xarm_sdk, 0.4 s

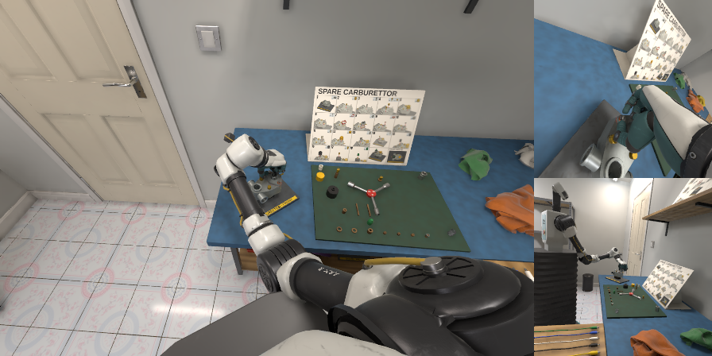R 542 -281 96, 1 -5 -100, 31 -95 5, 6, tips 18 32 106, 18 62 108, 6 44 74, -10 40 66, -22 39 59. Base. Head -26 49. Camera 69 -37 694, 58 -28 -76, -43 -90 0
arm.set_servo_cartesian([542.2, -280.7, 95.9, 177.2, 0.2, 18.2])
arm.set_gripper_position(56)
arm.move_thumb(17.7, 31.5, 106.1)
arm.move_index(17.9, 62.2, 107.7)
arm.move_middle(6.2, 43.5, 74.1)
arm.move_ring(-9.8, 40.1, 66.1)
arm.move_little(-21.5, 38.7, 59.3)
base.move(0.0, 0.0, 0.0)
head.move(-25.7, 48.8)

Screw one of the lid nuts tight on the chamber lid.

arm.set_servo_cartesian([541.5, -280.5, 96.1, 177.2, 0.1, 18.0])
arm.set_gripper_position(0)
arm.move_thumb(17.7, 34.0, 106.2)
arm.move_index(18.9, 55.1, 107.9)
arm.move_middle(6.1, 43.7, 74.4)
arm.move_ring(-9.9, 40.2, 65.6)
arm.move_little(-21.0, 38.8, 59.0)
head.move(-25.6, 48.7)
